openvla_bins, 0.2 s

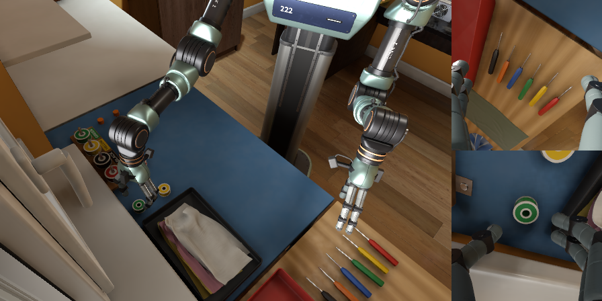R -257 134 873, -12 74 66, 92 33 -21, 58, tips 0 -38 145, 12 37 146, -12 37 147. L 302 148 771, -20 86 46, 31 -39 87, 126, tips 0 75 145, 12 -74 147, -12 -74 147. Base. Camera 837, 5 -63 -77

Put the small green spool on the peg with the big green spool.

128 128 128 128 128 128 118 128 128 128 128 128 128 128 128 128 128 128 128 128 128 128 255 128 128 128 128 128 128 128 128 128 128 128 128
